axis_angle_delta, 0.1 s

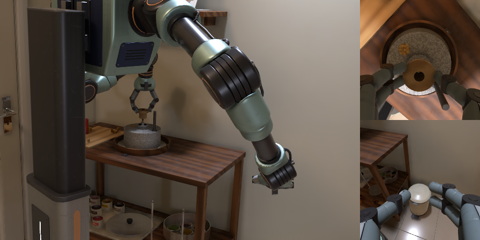R 356 -411 988, 72 51 -47, 61 -79 7, 27, tips 0 -22 145, 12 21 147, -12 21 146. L 486 355 1033, 9 15 -98, 87 -49 0, 39, tips 0 28 145, 12 -27 147, -12 -29 147. Base. Camera -702 -1104 1490, 67 70 -26, 73 -68 5

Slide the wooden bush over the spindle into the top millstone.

right position: 0.0 0.0 0.0; gripper: 2.7; thumb: 0.0 0.1 0.0; index: 0.0 -0.1 -0.1; middle: 0.0 0.0 0.0
left position: 0.0 0.0 -0.6; gripper: 2.4; thumb: 0.0 -1.9 -0.6; index: 0.0 1.3 -0.3; middle: 0.0 1.5 -0.4
base: 0.0 0.0 0.0
